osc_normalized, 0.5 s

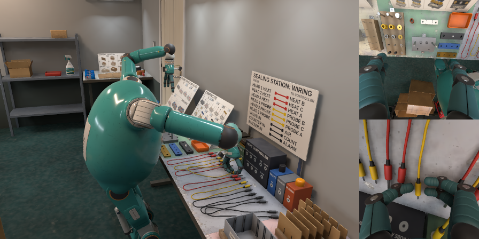R 480 -200 2, 5 -19 -98, -26 95 -20, 19, tips 0 -19 129, 12 17 130, -12 17 130. L 300 360 336, 0 0 -100, 0 -100 0, 126, tips 0 75 145, 12 -74 147, -12 -74 147. Base. Camera -164 -1268 733, 29 89 -34, 95 -31 1

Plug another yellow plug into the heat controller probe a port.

[0.007, 0.004, 0.002, 0.000, 0.000, 0.000, 0.87, 0.000, 0.002, -0.001, 0.000, -0.042, -0.003, 0.000, -0.040, -0.006, 0.000, 0.000, 0.000, 0.000, 0.000, 0.000, -1.00, 0.000, 0.000, 0.000, 0.000, 0.000, 0.000, 0.000, 0.000, 0.000, 0.000, 0.000, 0.000]
